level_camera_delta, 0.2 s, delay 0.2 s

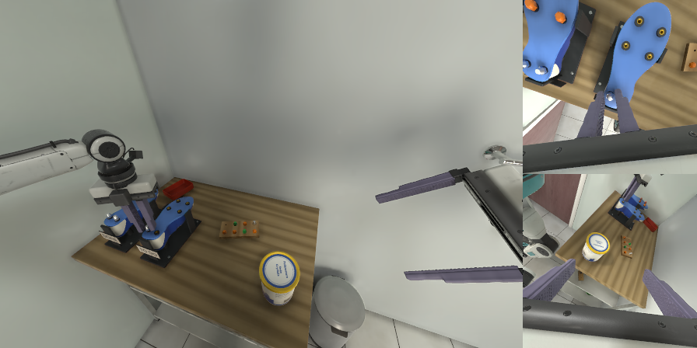R 250 271 214, -74 62 26, 3 -36 93, 128. L -340 421 355, 0 100 0, 98 0 21, 20. Base. Camera 541, 0 55 83, 100 0 0

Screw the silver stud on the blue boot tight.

R500500500 L500499500500392500500 B500500500
